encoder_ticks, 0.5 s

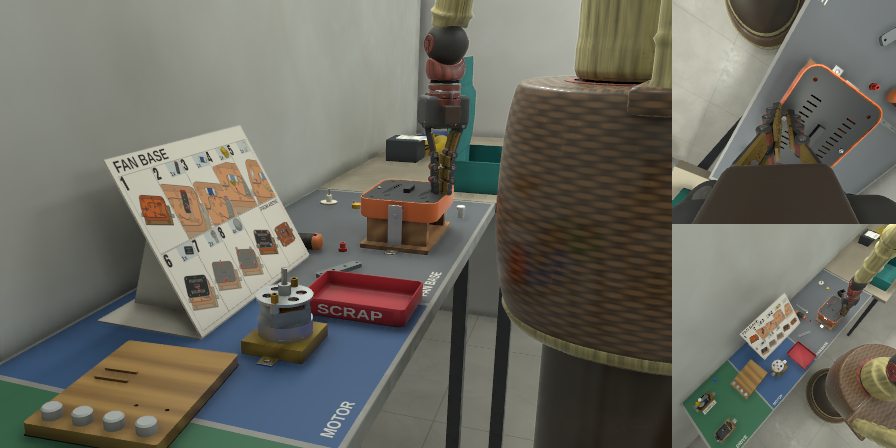R joints 36 26 43 95 1 15 -172, 414 -278 118, 0 0 -100, 71 71 0, 7. Torso joints 413. Base. Camera -88 995 414, 49 -83 -27, -86 -51 0
2459,2343,2543,3132,2056,2222,94,7,413,0,0,2048

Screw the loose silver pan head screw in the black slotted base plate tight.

2455,2345,2541,3130,2057,2223,407,0,413,0,0,2048
